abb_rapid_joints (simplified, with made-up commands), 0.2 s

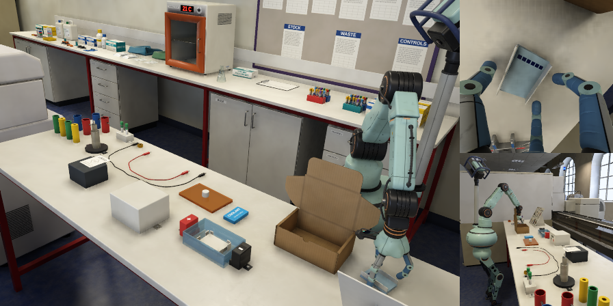R joints -9 30 109 5 39 -140, 437 94 929, -8 6 -99, -81 57 10, 86, tips 0 -78 147, 33 19 147, -33 19 147. Torso joints 306. Base. Camera 1445 -110 1697, -87 -27 -41, -32 95 5
MoveAbsJ [-9.5,29.7,109.5,5.4,39.4,-139.8], v10, fine, tool0;
g_MoveTo 86.3;
Set_thumb [0.0,-77.7,146.8];
Set_index [32.6,19.2,146.9];
Set_middle [-32.6,19.2,146.9];
Set_torso [306.2];
Set_base [0.0,0.0,0.0];

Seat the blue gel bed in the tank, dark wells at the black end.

MoveAbsJ [-9.3,30.3,109.6,5.5,38.7,-140.1], v40, fine, tool0;
g_MoveTo 85.8;
Set_index [32.3,19.1,146.8];
Set_middle [-32.3,19.1,146.8];
Set_base [-0.2,0.0,0.0];
